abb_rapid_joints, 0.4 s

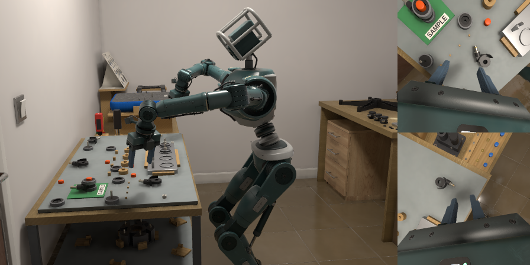R joints 124 69 -116 136 -100 96 113, 365 -317 174, 26 -32 -91, -76 -64 0, 30. L joints 114 65 -124 73 -61 70 -57, 524 445 130, 18 -27 -94, -84 -54 -1, 66. Torso joints 340. Base. Camera 448 1873 585, -9 -97 -24, -99 10 -2
T_ROB_R: MoveAbsJ [124.4,68.9,-116.2,136.0,-99.6,95.9,113.4], vmax, fine, tool0;
T_ROB_R: g_MoveTo 29.5;
T_ROB_L: MoveAbsJ [114.3,65.1,-124.1,73.2,-61.0,70.5,-57.4], vmax, fine, tool0;
T_ROB_L: g_MoveTo 65.6;
Set_torso [339.9];
Set_base [0.0,0.0,0.0];

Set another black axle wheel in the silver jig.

T_ROB_R: MoveAbsJ [124.2,68.7,-116.3,136.1,-99.8,95.9,113.6], vmax, fine, tool0;
T_ROB_L: MoveAbsJ [110.0,65.4,-122.6,71.1,-66.9,56.9,-26.6], vmax, fine, tool0;
Set_torso [340.8];
